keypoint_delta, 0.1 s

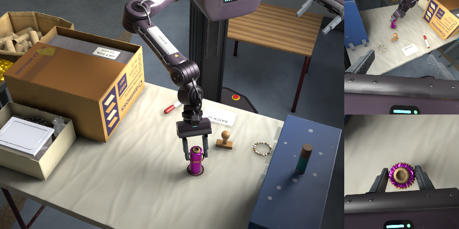R 70 1121 929, 10 85 -52, -98 0 -19, 54. L 476 820 1272, -71 55 -44, -56 -6 82, 110. Camera 1958, -1 71 71, 100 1 0

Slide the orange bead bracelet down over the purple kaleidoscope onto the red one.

R500506500526499505475500495 L500500500500500500500500500
